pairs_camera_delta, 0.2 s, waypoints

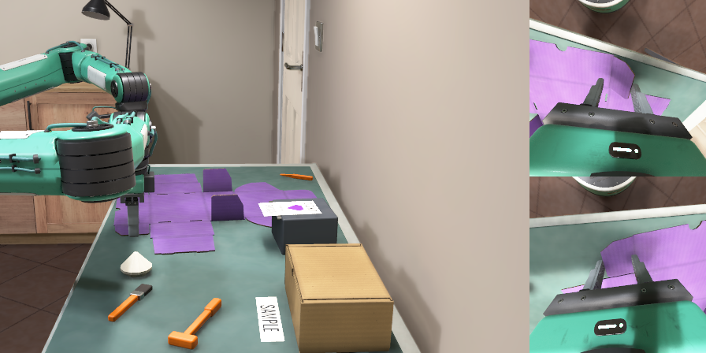R -275 101 1350, -4 93 36, -18 -36 91, 51. L -318 -10 1575, -1 96 28, -17 -28 95, 52. Base. Camera 518, 2 -96 -29

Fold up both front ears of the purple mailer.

R: position x=+0 y=+2 z=+3 rotation rx=+1.1 ry=-0.5 rz=+0.0 grip=-1 | L: position x=+8 y=+11 z=-43 rotation rx=-8.1 ry=+0.5 rz=-1.2 grip=-2 | base forward=+0 left=+0 turn_left=+0.0
